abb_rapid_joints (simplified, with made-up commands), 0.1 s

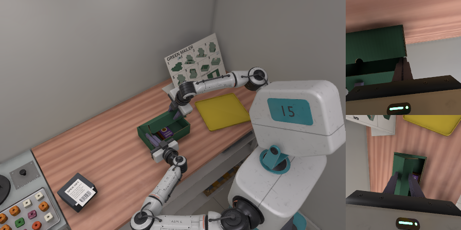R joints 116 11 -106 75 95 -79 -18, 600 -53 163, 39 -7 -92, -90 16 -40, 37. L joints 70 39 -91 114 -9 -66 92, 628 96 97, 96 -16 -21, 16 99 -1, 2. Torso joints 313. Base. Camera 2 571 1108, 47 -48 -74, -72 -69 0
T_ROB_R: MoveAbsJ [115.8,11.1,-106.2,74.7,94.7,-79.3,-18.2], v10, fine, tool0;
T_ROB_R: g_MoveTo 37.1;
T_ROB_L: MoveAbsJ [70.3,39.0,-91.4,113.7,-9.1,-65.9,92.0], v10, fine, tool0;
T_ROB_L: g_MoveTo 2.0;
Set_torso [313.1];
Set_base [0.0,0.0,0.0];

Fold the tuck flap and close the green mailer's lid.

T_ROB_R: MoveAbsJ [115.6,11.2,-106.3,74.8,94.7,-79.1,-18.0], v20, fine, tool0;
T_ROB_R: g_MoveTo 36.0;
T_ROB_L: MoveAbsJ [70.4,39.3,-91.3,113.8,-8.8,-65.3,92.1], v20, fine, tool0;
T_ROB_L: g_MoveTo 16.0;
Set_base [0.0,0.1,0.0];
